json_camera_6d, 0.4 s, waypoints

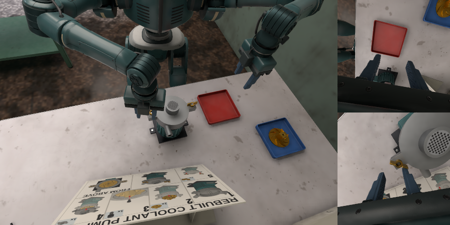R -73 8 608, -8 50 86, 99 10 3, 38. L 252 -117 633, -7 49 87, 29 84 -46, 56. Base. Camera 705, 7 -50 -86
{"right": {"position": [-0.073, 0.008, 0.608], "rotation": [0.075, -0.861, 0.502, 0.994, 0.104, 0.029], "gripper": 0.038}, "left": {"position": [0.252, -0.117, 0.633], "rotation": [0.955, -0.215, 0.204, 0.287, 0.842, -0.456], "gripper": 0.056}, "base": [0.000, 0.000, 0.000]}

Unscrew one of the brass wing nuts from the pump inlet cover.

{"right": {"position": [-0.057, -0.009, 0.616], "rotation": [0.076, -0.860, 0.505, 0.994, 0.103, 0.025], "gripper": 0.020}, "left": {"position": [0.252, -0.117, 0.633], "rotation": [0.958, -0.206, 0.198, 0.276, 0.844, -0.460], "gripper": 0.056}, "base": [0.000, 0.000, 0.000]}
